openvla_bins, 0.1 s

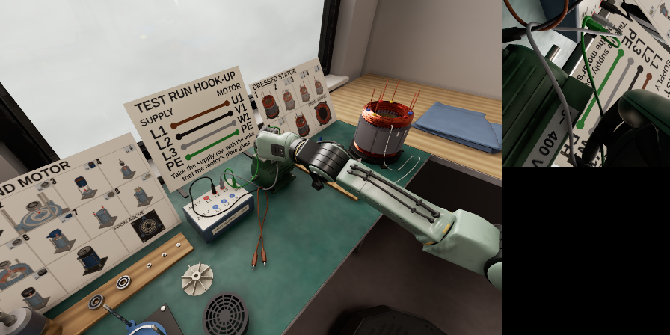R 67 -98 722, 7 -49 87, -99 6 11, 0, tips 22 42 129, 25 66 131, 8 54 76, -14 52 67. Camera 1362, -7 -76 -65

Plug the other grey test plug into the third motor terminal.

128 128 128 128 128 128 0 128 128 128 128 128 128 128 128 128 128 128 128
